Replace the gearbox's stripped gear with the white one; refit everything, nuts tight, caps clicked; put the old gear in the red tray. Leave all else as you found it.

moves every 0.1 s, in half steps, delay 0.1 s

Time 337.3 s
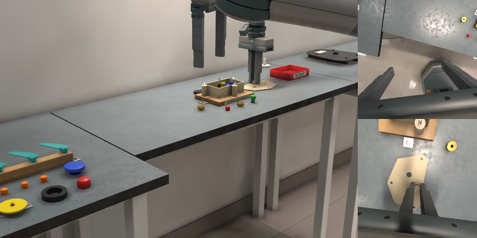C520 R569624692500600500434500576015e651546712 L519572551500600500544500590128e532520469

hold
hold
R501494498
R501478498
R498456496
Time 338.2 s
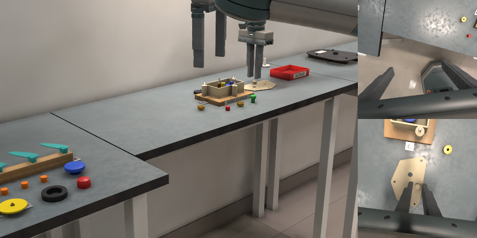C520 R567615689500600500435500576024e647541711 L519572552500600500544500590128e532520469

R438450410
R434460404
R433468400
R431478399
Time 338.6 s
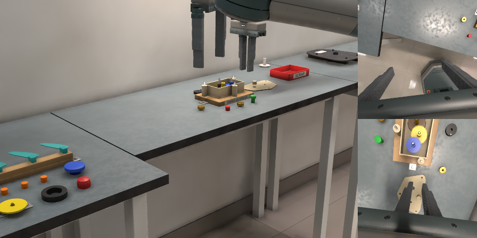C520 R557607675500600500434500576024e634537705 L519572551500600500544500590128e532520469

R431490399
R436506406
R455532433
R476552461
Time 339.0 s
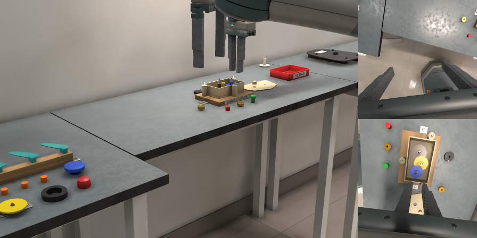C520 R546606659501600500434500576024e621537697 L519572551500600500544500590128e532520469

R492554485
R500542497
R503526500
Re497502497
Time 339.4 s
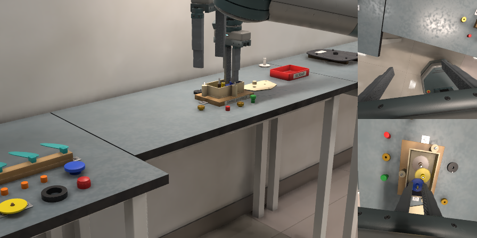C520 R544614656500600500434500576024e619542696 L519572551500600500544500590128e532520469

hold
hold
hold
hold
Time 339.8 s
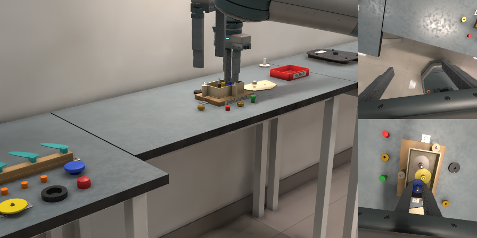C520 R544615656500600500434500576024e619541696 L519572551500600500544500590128e532520469

R502498501500500500476
hold
hold
hold
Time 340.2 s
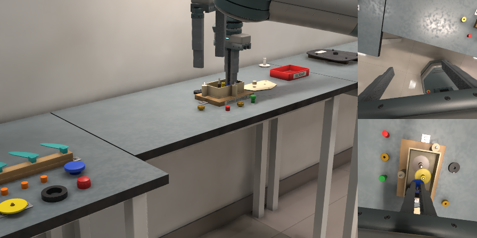C520 R544615656500600500434500576011e619541696 L519572551500600500544500590128e532520469

R501486498
R501466498
R501438498
R503410500
R522412493
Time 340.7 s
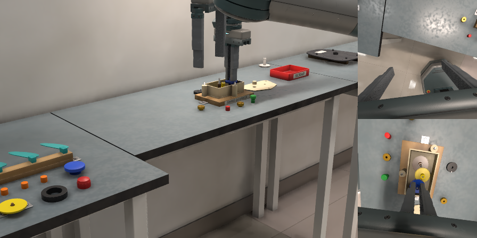C520 R544608656500600500434500576011e619537696 L519572551500600500544500590128e532520469

R555436481
R590478469
R608514463500500500500
R613546463
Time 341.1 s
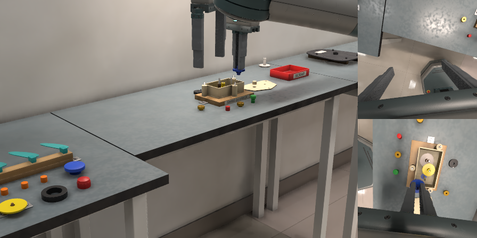C520 R554601653499600501434499576011e625534700 L519572551500600500544500590128e532520469

R608568463
R590580469e539538525
R566584475
R541574485
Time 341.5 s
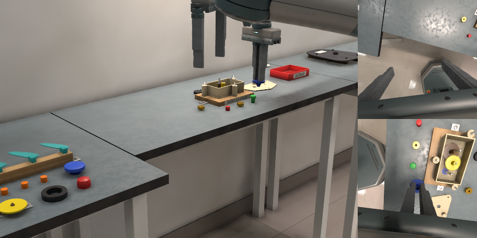C520 R569613648500600500435499576011e632540704 L519572551500600500544500590128e532521469

R523556491
R511534496
hold
hold
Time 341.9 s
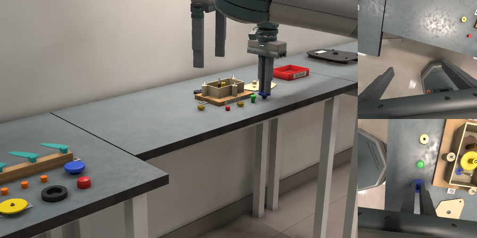C520 R571620647500600500434500576011e633543705 L519572551500600500544500590128e532521469

hold
R503500500500500500511
hold
hold
R500498500
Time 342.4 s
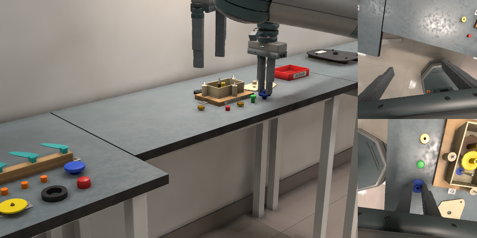C520 R571621647500600500434500576022e633544705 L519572551500600500544500590128e532521469

R500494500
R500478500
R497456500
R475432505
R448420511
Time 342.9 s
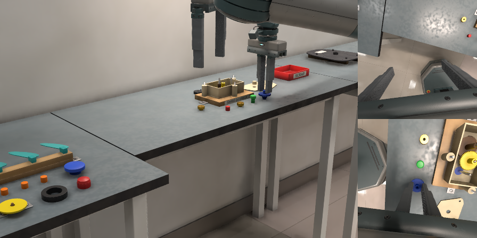C520 R571617647500600500434500576022e632541705 L519572551500600500544500590128e532521469

R418426516
R392440521
R379462525
R373482526
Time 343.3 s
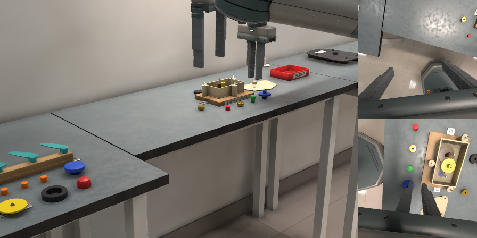C520 R558606649500600500434500576022e624536700 L519572551500600500544500590128e532521469

R383512523e429506447
R398538521
R432556515
R464560509
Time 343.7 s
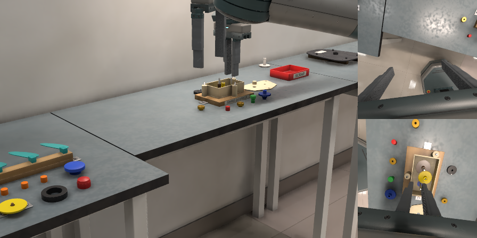C520 R540608653501600499435501576022e614538692 L519572551500600500544500590128e532521469

R488550505
R497536503
hold
hold
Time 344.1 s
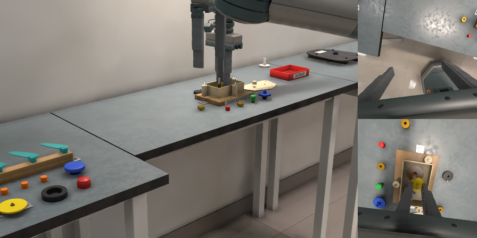C520 R536616654500600500434500576022e613542691 L519572551500600500544500590128e532521469

hold
R503500500
hold
hold
R503498500500500500478
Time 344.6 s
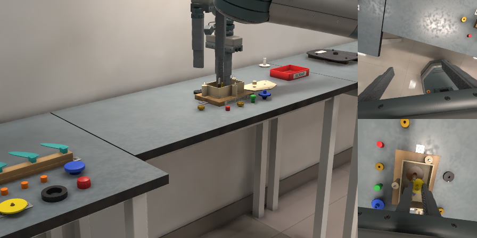C520 R536617654500600500434500576022e613542691 L519572551500600500544500590128e532521469

hold
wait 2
R503486500
R503466500
R502438501
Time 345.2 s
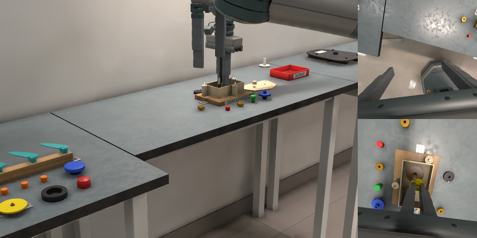C520 R537616654500600500434500576011e613541691 L519572551500600500544500590128e532521469

R502410501
R494410516
R481438544
R470482569
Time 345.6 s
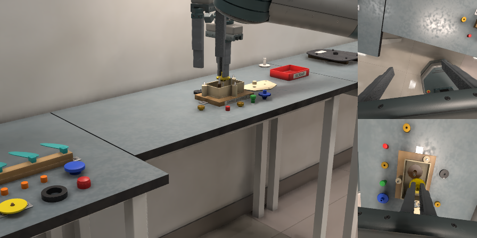C520 R536604655500600500434500575011e613535691 L519572551500600500544500590128e532521469

R461520585
R461548585
R465568581
R473578566
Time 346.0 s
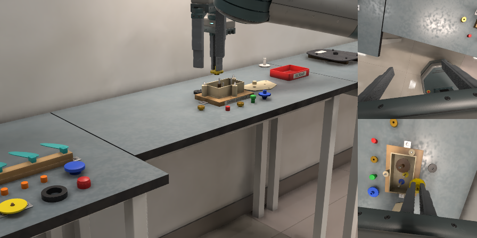C520 R530607667501600499435501576011e612539690 L519572551500600500544500590128e532521469

R481582547
R489570528
R495552515
R500530506
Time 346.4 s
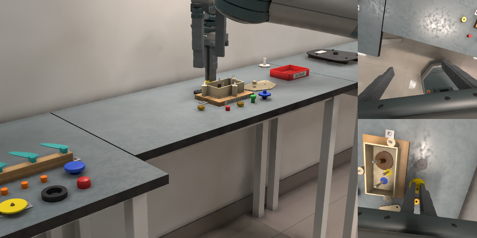C520 R527619675501600500434500576011e611545689 L519572551500600500544500590128e532521469

R502514501
hold
hold
hold
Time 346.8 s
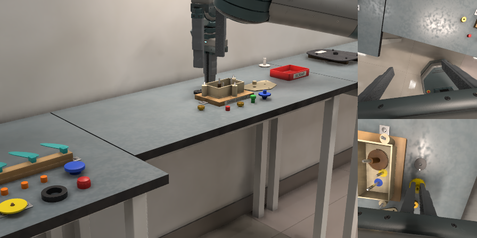C520 R526622675500600500434500576011e611546689 L519572551500600500544500590128e532521469

hold
R503500500499500502513
hold
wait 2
R503492500
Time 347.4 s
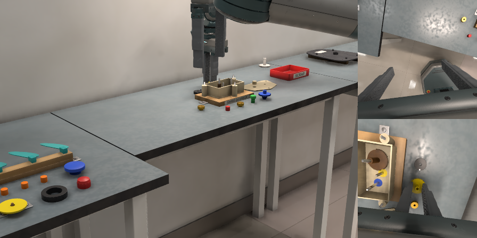C520 R526622675500600500434500576024e611547689 L519572551500600500544500590128e532521469

R503472500
R502446494
R508420472
R514406444
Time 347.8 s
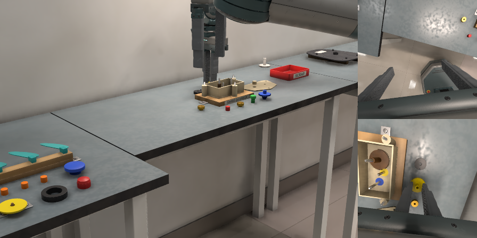C520 R526618675500600500434500576024e611543690 L519572551500600500544500590128e532521469

R521414410
R526430386e485456484
R531460371
R531490374
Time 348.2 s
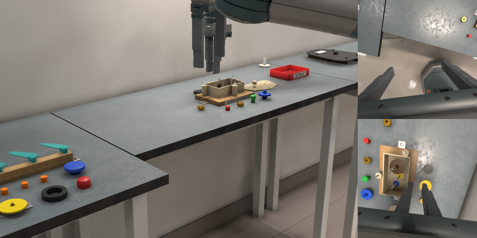C520 R529605661499600500434499576024e611536689 L519572551500600500544500590128e532521469

R525532406
R514566446
R507574480
R504562495
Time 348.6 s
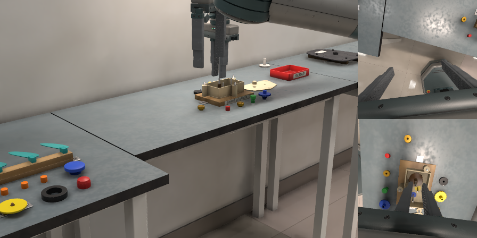C520 R532608648499600500434499575024e609537687 L519572551500600500544500590128e532521469

R503536500500500500500
hold
hold
hold
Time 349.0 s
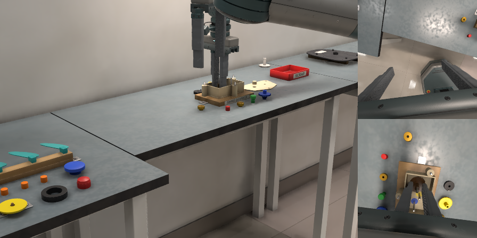C520 R533616647500600500435500576024e608542687 L519572551500600500544500590128e532521469

hold
R501498498500500500476
hold
hold
hold
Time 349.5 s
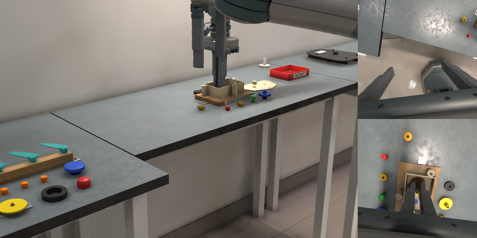C520 R533616647500600500435500576011e608542687 L519572551500600500544500590128e532521469

R502484501
R502462501
R502428501
R503394500
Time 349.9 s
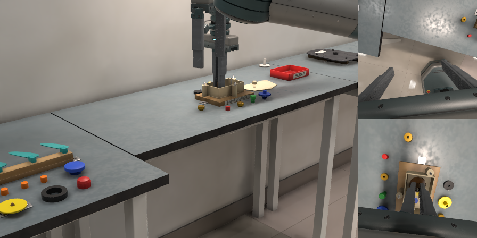C520 R533612647500600500435500576011e608540687 L519572551500600500544500590128e532521469

R520390517
R549414547
R577448579
R597476599
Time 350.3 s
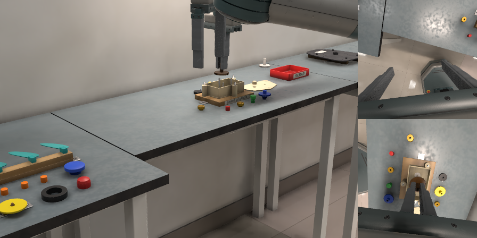C520 R538598652500600500434499576011e614532691 L519572551500600500544500590128e532521469

R605490605
R606500606e611504573
R606502606e618504569
R606504606
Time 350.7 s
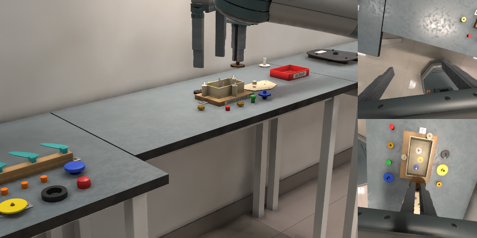C520 R554597669499600500434499576011e632533704 L519572551500600500544500590128e532521469

R606506606
R606508606
R606510606
R608512605
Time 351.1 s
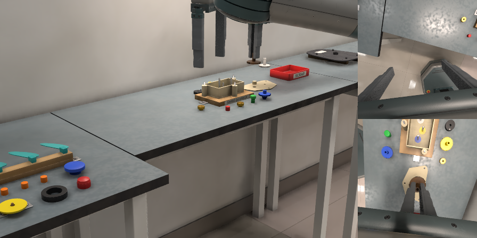C520 R570598686500600500434500576011e652535712 L519572552500600500544500590128e532521469

R606514604
R605514605e620512523
R605516605e612512517
R605518605e609510511
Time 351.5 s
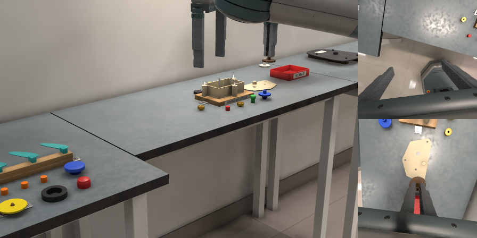C520 R587601703500600500434500576011e671537717 L519572552500600500544500590128e532521469

R603524604
R603530601
R592536589
R572538569
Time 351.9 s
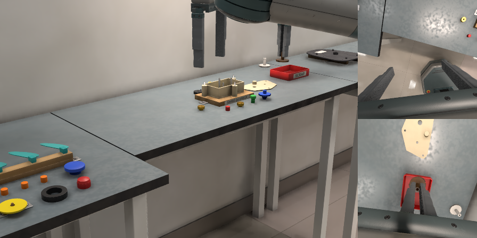C520 R603605719500600500435500576011e688540717 L519572552500600500544500590128e532521469

R546532545
R525520524
R511508509
hold
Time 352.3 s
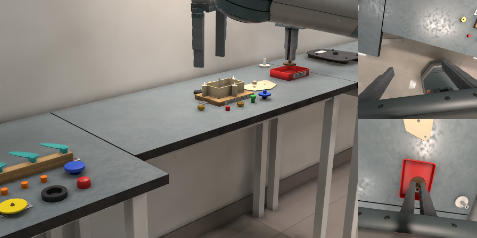C520 R608610725500600500434500576011e693541717 L519572552500600500544500590128e532521469

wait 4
R498496496
hold
hold
hold
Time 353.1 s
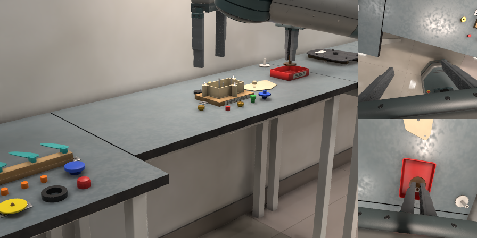C520 R608610725500600500435500576011e693541717 L519572552500600500544500590128e532521469

hold
R501504493e494490500 Le497494500
R501514490
R501538490
R501560493
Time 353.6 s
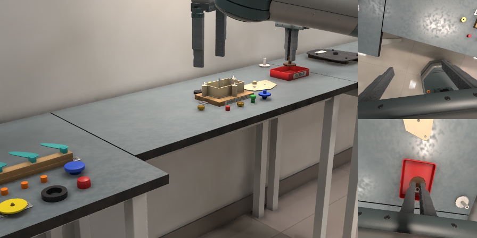C520 R608611724500600500435500576011e693541717 L519571552500600500544500590128e531520469

R501558496
R501544498
hold
hold
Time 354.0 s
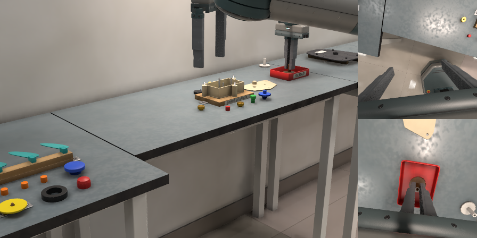C520 R608620724500600500435500576011e693543717 L519572552500600500544500590128e531520469

hold
hold
hold
R501500498500500500519
hold
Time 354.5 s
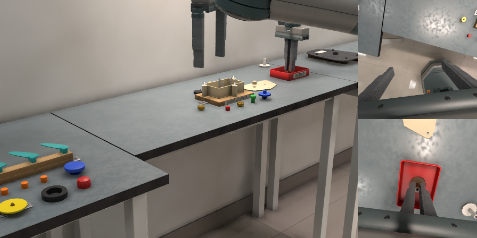C520 R608620724500600500434500576011e693543717 L519572552500600500544500590128e531520469

hold
hold
R500492497
R500482497
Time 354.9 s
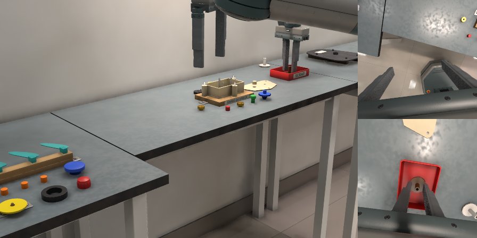C520 R608620724500600500435500576030e693543717 L519572552500600500544500590128e531520469

R501468498
R501454498
R494448516500484500500
R480450548500452500500
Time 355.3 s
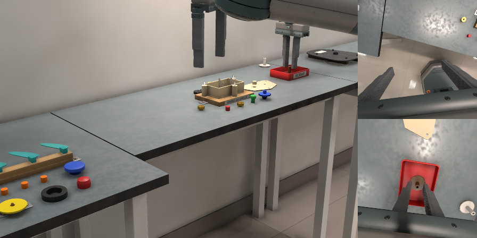C520 R608615724500600500433500575030e693542717 L519572552500600500544500590128e531520469

R464460585500422500500
R453472610500404500500
R450484623500398500500e413492500
R449492625500396500500e406492496
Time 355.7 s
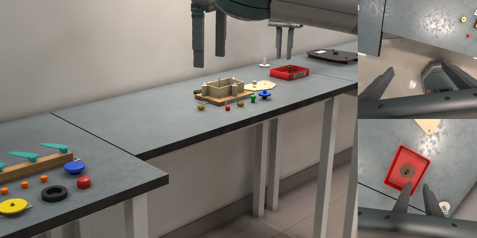C520 R601610739500600499408500538030e684541718 L519572552500600500544500590128e531520469

R449500625502398501500
R450506623502400501500
R455512614504400501500
R462518594504398501500
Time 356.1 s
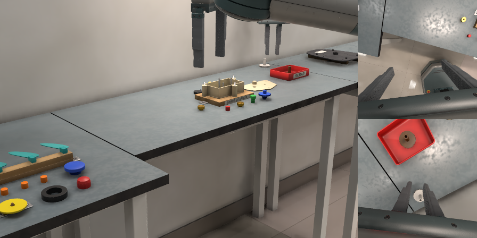C520 R593611759500600498401500484030e667540716 L519572552500600500544500590128e532520469

R474522567504406501500
R485516540504434501500
hold
R500502506503486500500
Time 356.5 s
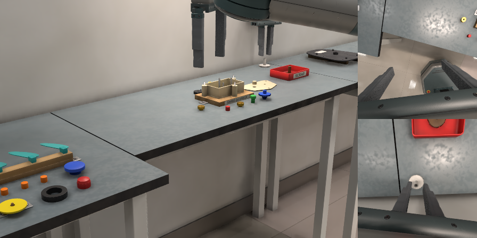C520 R590614767500600499416499446030e657542714 L519572552500600500544500590128e532520469

hold
R501498498
hold
hold
R503512497
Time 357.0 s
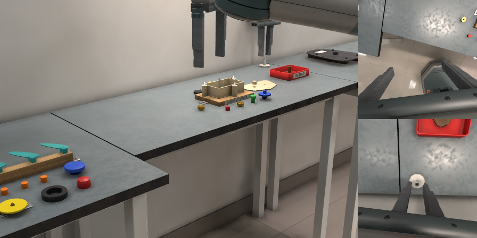C520 R590614768500600500417500444030e657542714 L519572552500600500544500590128e532520469

R504528495
R504540495
R503538497
R503526497
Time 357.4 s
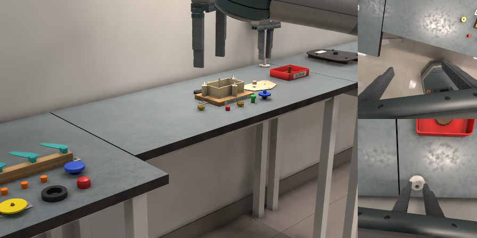C520 R590619767500600500417500444030e657545714 L519572552500600500544500590128e532520469

hold
hold
hold
hold
R503496497500500500470
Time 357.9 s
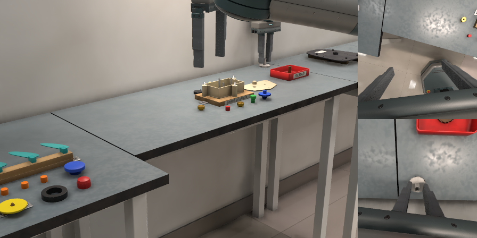C520 R590621767500600500417500444030e657546714 L519572552500600500544500590128e532520469

hold
hold
hold
R498488490502506501500
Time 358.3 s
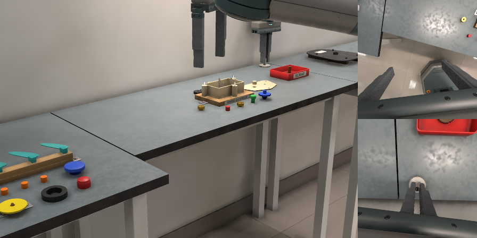C520 R590621767500600500417500444011e657546714 L519572552500600500544500590128e532520469

R490470478502518501500
R479454453502530501500
R464446422500536500500
R453446394500540500500
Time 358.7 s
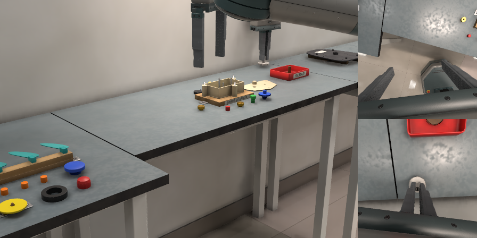C520 R588616762500600501411500455011e660543715 L519572552500600500544500590128e532520469

R446452378498540499500
R443458373497540500500e487478497
R441464368497540500500e480478493
R440468367499540502500
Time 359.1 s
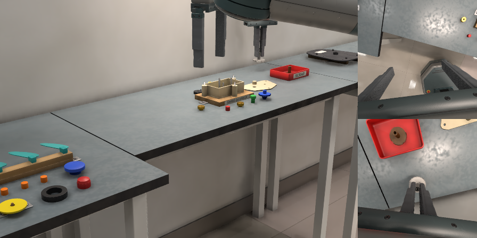C520 R579609743500600501403500476011e660539715 L519572552500600500544500590128e532520469

R440472367499542502500
R440472367497542500500
R441474368498542499500
R440476367498540499500
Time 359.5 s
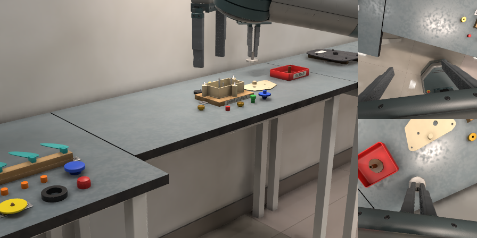C520 R569605722500600500400500498011e654537713 L519572552500600500544500590128e532521469

R440478367500540500500
R438480366499540502500
R438482366499540502500
R440482367499542502500
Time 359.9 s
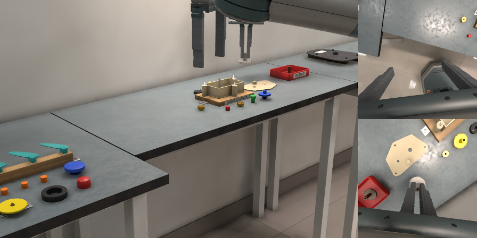C520 R559602702500600500402500520011e644536710 L519572552500600500544500590128e532521469

R440484367500542500500e417484461
R440486367500542500500
R440486367500540500500
R440488367499540502500
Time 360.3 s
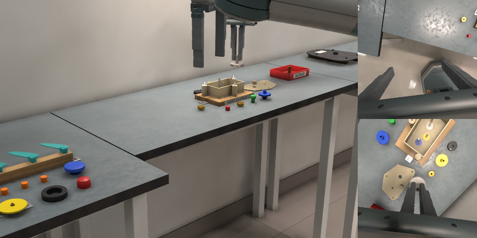C520 R549600681500600501409500541011e631533704 L519572552500600500544500590128e532520469

R440490367499540502500
R440492367499540502500
R440494367499540502500
R445498380500542500500
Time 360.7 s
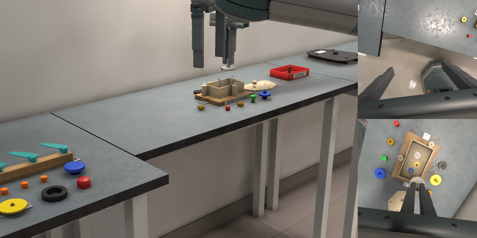C520 R539599660500600500420500560011e618532694 L519572551500600500544500590128e532520469

R455504401500542500500
R471506433499534502500
R486506461499522502500
hold
